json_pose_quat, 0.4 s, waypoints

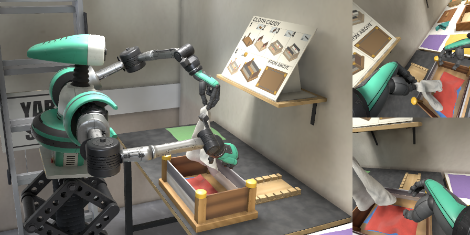R 457 -381 1018, 5 64 -77, 100 -8 -1, 46, tips 15 16 125, 24 77 126, 6 77 126, -9 40 66, -21 39 60. L 492 -208 1165, -7 -10 -99, -84 54 0, 0, tips 13 -40 125, 24 -49 125, 7 -52 127, -10 -43 56, -22 -42 51. Base. Camera -215 -1569 1660, 37 87 -34, 92 -38 2
{"right": {"position": [0.457, -0.381, 1.018], "rotation": [0.233, -0.692, -0.635, -0.250], "gripper": 0.046, "thumb": [0.015, 0.016, 0.125], "index": [0.024, 0.077, 0.126], "middle": [0.006, 0.077, 0.126], "ring": [-0.009, 0.040, 0.066], "little": [-0.021, 0.039, 0.060]}, "left": {"position": [0.492, -0.208, 1.165], "rotation": [0.054, 0.478, -0.876, 0.029], "gripper": 0.000, "thumb": [0.013, -0.040, 0.125], "index": [0.024, -0.049, 0.125], "middle": [0.007, -0.052, 0.127], "ring": [-0.010, -0.043, 0.056], "little": [-0.022, -0.042, 0.051]}, "base": [0.000, 0.000, 0.000]}

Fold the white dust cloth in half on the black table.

{"right": {"position": [0.456, -0.381, 1.022], "rotation": [0.250, -0.693, -0.616, -0.278], "ring": [-0.010, 0.040, 0.066]}, "left": {"position": [0.502, -0.207, 1.167], "rotation": [0.061, 0.368, -0.927, 0.023], "thumb": [0.020, -0.083, 0.100], "index": [0.017, -0.029, 0.115], "middle": [0.003, -0.029, 0.112], "ring": [-0.011, -0.043, 0.056], "little": [-0.021, -0.042, 0.051]}}
